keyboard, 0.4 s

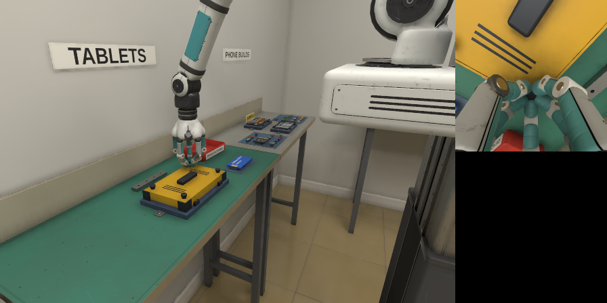R -123 343 820, 0 100 0, -69 0 72, 8, tips 0 -13 146, 13 -3 146, 6 10 146, -7 9 146, -12 -3 143. Base. Camera 401, 0 35 94, 100 -1 0

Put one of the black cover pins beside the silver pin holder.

> r9 z18
